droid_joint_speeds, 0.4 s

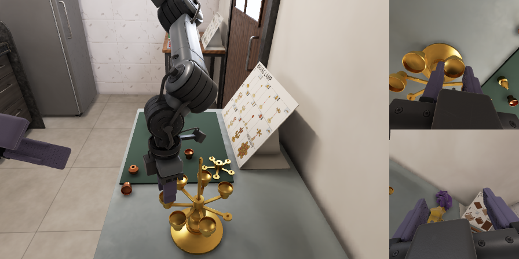R joints -38 12 3 134 -22 -11 -40, 398 -170 430, 89 42 -17, 38 -48 79, 94. L joints 40 16 -73 74 -72 -45 7, 394 57 150, 0 0 -100, -82 58 0, 33. Torso joints 726. Base. Camera 651 -263 597, -42 72 -55, 85 52 3

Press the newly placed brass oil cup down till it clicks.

[0.00, 0.00, 0.00, 0.00, 0.00, 0.00, 0.00, 0.00, -0.01, 0.00, -0.01, -0.02, 0.03, 0.00, -0.03, 0.76, 0.000, 0.000, 0.000, 0.000]
